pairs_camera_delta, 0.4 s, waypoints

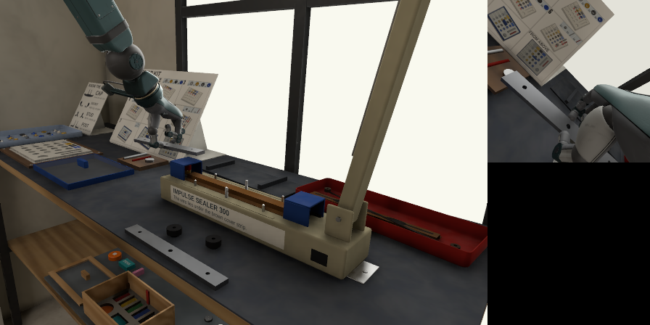R -188 -35 864, -3 96 29, 61 -21 76, 12, tips 18 28 107, 17 64 108, 6 44 63. Base. Camera 310, 3 -96 -28

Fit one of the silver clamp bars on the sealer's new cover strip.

position x=+1 y=+0 z=-1 rotation rx=+0.0 ry=+0.1 rz=+0.0 grip=-12 thumb thumb_x=+0 thumb_y=+4 thumb_z=-3 index index_x=+1 index_y=-6 index_z=-3 middle middle_x=+0 middle_y=+0 middle_z=+0 | base forward=-94 left=+0 turn_left=+0.0
